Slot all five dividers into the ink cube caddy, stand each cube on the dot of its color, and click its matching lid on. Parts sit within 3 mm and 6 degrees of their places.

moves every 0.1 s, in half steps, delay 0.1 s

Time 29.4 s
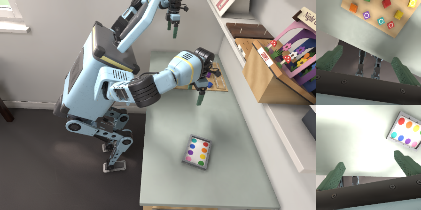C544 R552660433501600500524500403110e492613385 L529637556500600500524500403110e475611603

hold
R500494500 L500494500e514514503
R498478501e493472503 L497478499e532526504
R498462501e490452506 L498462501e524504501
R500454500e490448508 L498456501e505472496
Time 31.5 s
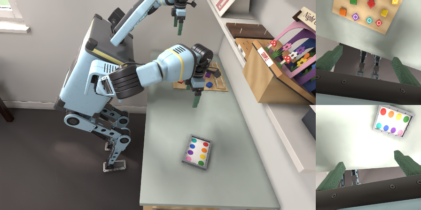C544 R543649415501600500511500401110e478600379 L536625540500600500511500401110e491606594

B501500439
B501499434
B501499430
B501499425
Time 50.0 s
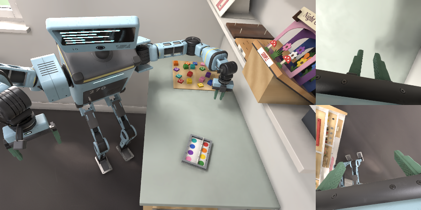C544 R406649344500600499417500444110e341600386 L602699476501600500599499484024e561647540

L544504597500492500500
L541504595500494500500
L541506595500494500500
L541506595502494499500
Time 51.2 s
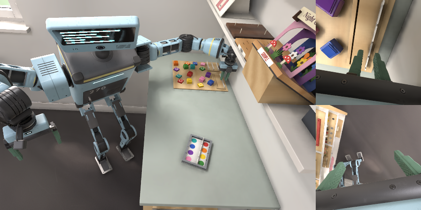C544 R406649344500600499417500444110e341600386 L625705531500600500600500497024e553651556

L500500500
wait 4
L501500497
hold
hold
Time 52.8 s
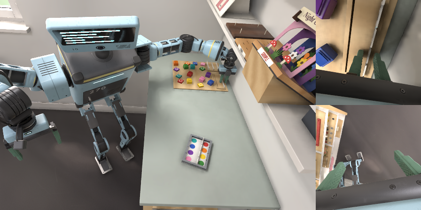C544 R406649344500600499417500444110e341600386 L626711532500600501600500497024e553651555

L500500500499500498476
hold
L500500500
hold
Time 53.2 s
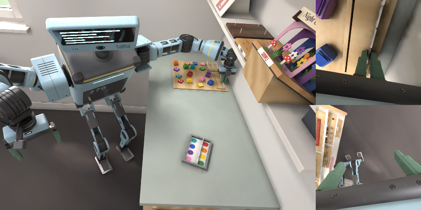C544 R406649344500600499417500444110e341600386 L626711532501600500600499497003e553651556

L500482500
L500450500
L489440479
L469454441501504502500
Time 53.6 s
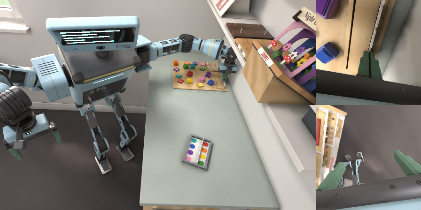C544 R406649344500600499417499444110e341600386 L626706532501600500600499497002e553651556

L459472415501506502500
L455484406500506500500
L454490404500506500500
L454492404498508501500
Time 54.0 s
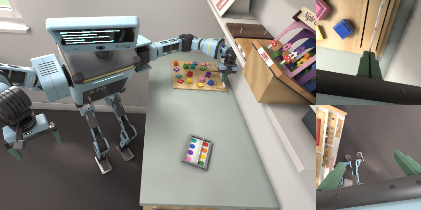C544 R406649344500600499417499444110e341600386 L618698515501600501600499493002e553650556

L454494404499508503500
L454496404501506502500
L454498404500506500500
L454498404500506500500
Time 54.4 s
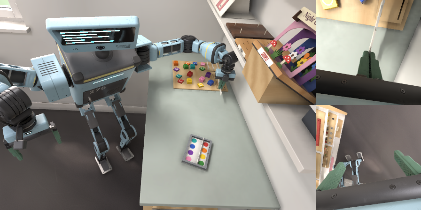C544 R406649344500600499417499444110e341600386 L608697494501600501599499488002e557650550

Re500500500 L454498404500506500500e520490453
L452498405500506500500
L454496404498506501500
L454500404498506501500
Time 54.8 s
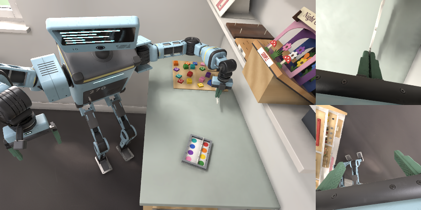C544 R406649344500600499417499444110e341600386 L598697473501600501599499484002e561648539

L453502402500506500500
L452502403500508500500
L452500403500508500500e510490425
L455500406500506500500e506488420
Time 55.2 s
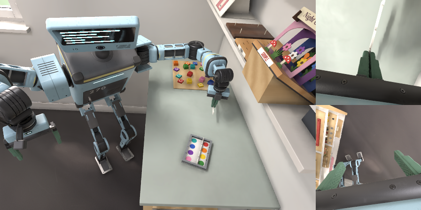C544 R406649344500600499417499444110e341600386 L588697451501600500598499478002e565647524

L454500404498506501500e502492419
L452504405498506501500
L452504405499506498500
L454504404499506498500
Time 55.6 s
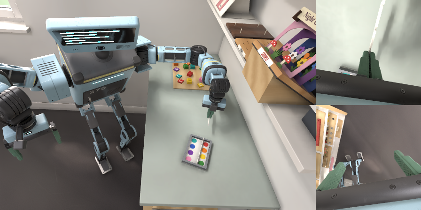C544 R406649344500600499417499444110e341600386 L578697430500600500597500474002e565645506

L454504404500506500500
L452506405500508500500
L452506405498508501500
L452508405497506499500
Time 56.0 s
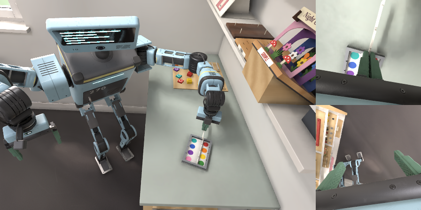C544 R406649344500600499417499444110e341600386 L568698409501600501595500469002e561646485

L454510409499506498500
L459512415500506500500
L469518435
L483526464
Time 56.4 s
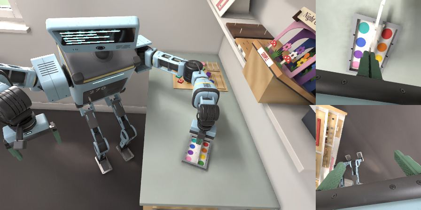C544 R406649344500600499417499444110e341600386 L558700389501600500594500465002e551647465

L492522486499502498500
L498510496
hold
L500500500
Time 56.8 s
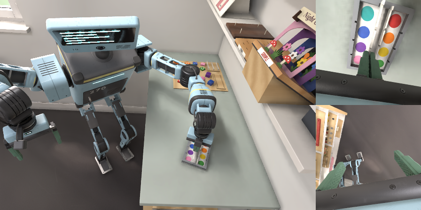C544 R406649344500600499417499444110e342600386 L556704384501600500593499463002e548649460

hold
hold
hold
L501500502
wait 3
L499504503
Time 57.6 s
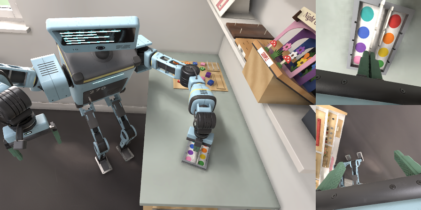C544 R406649344500600499417500444110e341600386 L556704384501600500593499463002e548649460

L499510503
L501514502
L500516500e500500504
L500514500
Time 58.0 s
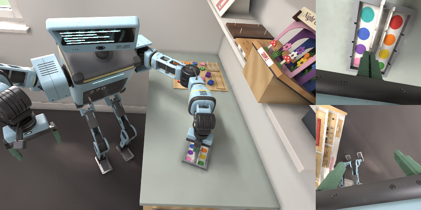C544 R406649344500600499417500444110e341600386 L556707384501600500593499463002e548650461

L500510500
L500508500
hold
hold
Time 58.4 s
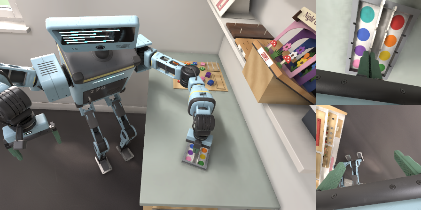C544 R406649344500600499417500444110e341599386 L556708384502600500593499463002e548650460

hold
L500510500
L500520500499500503512
hold
L500506500
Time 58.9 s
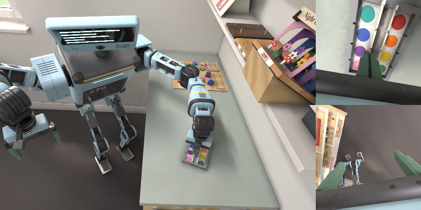C544 R406649344500600499417500444110e341599386 L556710384501600501593499463010e548651460

hold
L500494500
L500472500
L503448507500498500510
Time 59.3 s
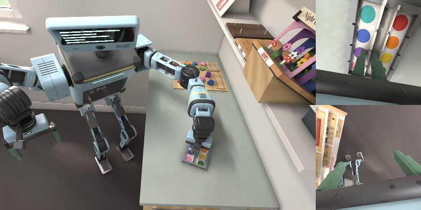C544 R406649344500600499417500444110e341599386 L556711384500600500593500463014e548651461

L512450545
L523466583499496498500
L533482606500494500500
L534488609500494500500
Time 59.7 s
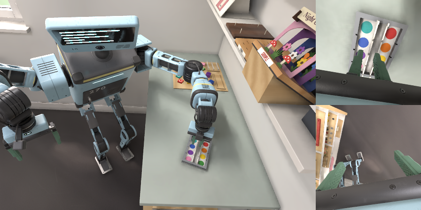C544 R406649344500600499417500444110e341600386 L558702394501600500594499465024e555647470

L531494608500494500500
L531496608501494502500
L532496610503494501500
L532496610503494501500e514496609
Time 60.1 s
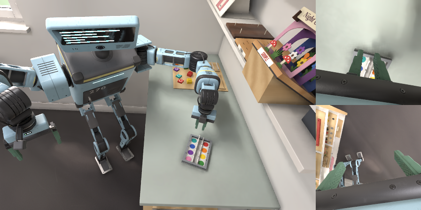C544 R406649344500600499417500444110e341600386 L565700417501600499595499469024e564646494

L532498610
L531498608500496500500
L531498608500494500500
L530500609503494501500
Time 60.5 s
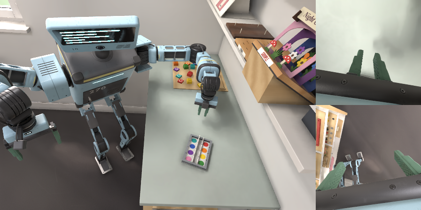C544 R406649344500600499417500444110e341600386 L571699441501600499596499473024e565647518

L530500611503494501500
L531500608500494500500
L532500610500494500500
L531500606501494502500
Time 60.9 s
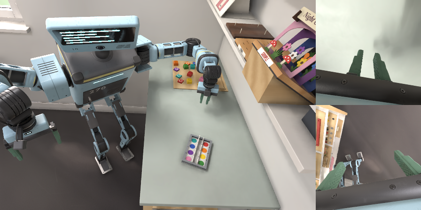C544 R406649344500600499417500444110e341600386 L578699466501600499597499477024e561649540

L531500606503494501500
L529500607502494499500
L529502607500494500500e455512570
L531502608500494500500e454516562
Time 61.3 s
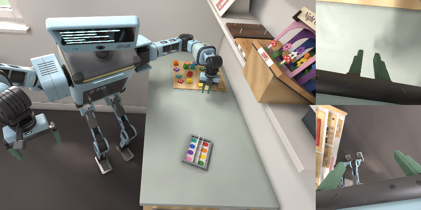C544 R406649344500600499417500444110e341600386 L584698489501600500598499482024e552650558

L531502608e456514555
L531502608500496500500e456508551
L530504609500494500500e457508543
L530504609503494501500e461508537
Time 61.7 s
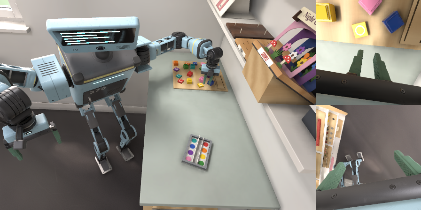C544 R406649344500600499417500444110e341600386 L591699513501600499599499485024e541653571

L529504607503494501500e466506529
L530504604500494500500e469506526
L531504608500494500500
L531504606500494500500
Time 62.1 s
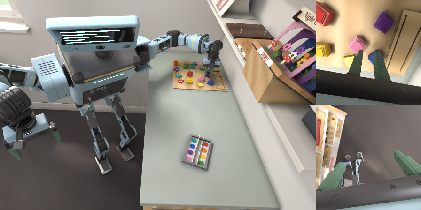C544 R406649344500600499417500444110e341600386 L597700537500600500599500490024e533655578

L531506606500494500500
L531508606501494497500e492504507
L528512599501496497500
L524514590500496500500
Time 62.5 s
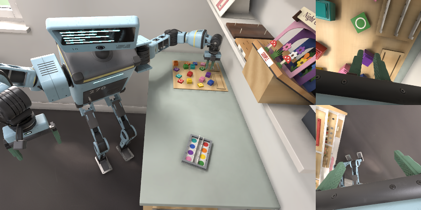C544 R406649344500600499417500444110e341599386 L604701561500600500600500494024e530655580

L518514566
L513514538502498499500
L507510517
hold
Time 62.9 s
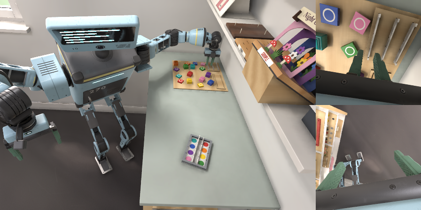C544 R406649344500600499417500444110e341599386 L608704576500600500600500497024e532654579

hold
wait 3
L502500499
L501500497
L501500497
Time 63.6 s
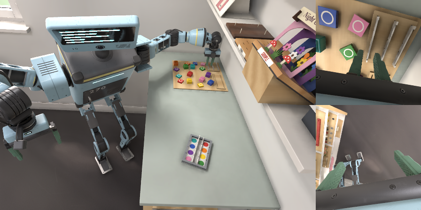C544 R406649344500600499417500444110e341599386 L608705577500600500600500497024e532654579

hold
hold
L502512499
L503524501
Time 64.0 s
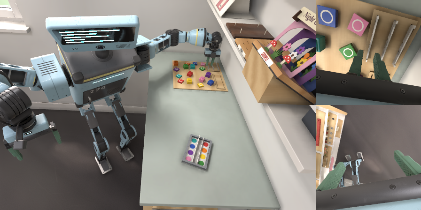C544 R406649344500600499417500444110e341599386 L608705576500600500600500497024e532654579

L503524501e498510501
L500520500e498510501
L500512500e498506501
hold
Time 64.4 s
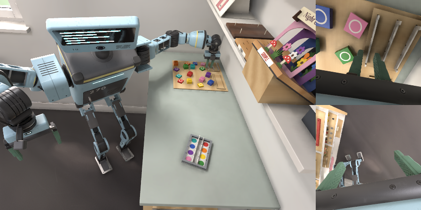C544 R406649344500600499417500444110e341600386 L609710576500600500600500497024e532655579

L500500500
L500500500500500500476
hold
hold
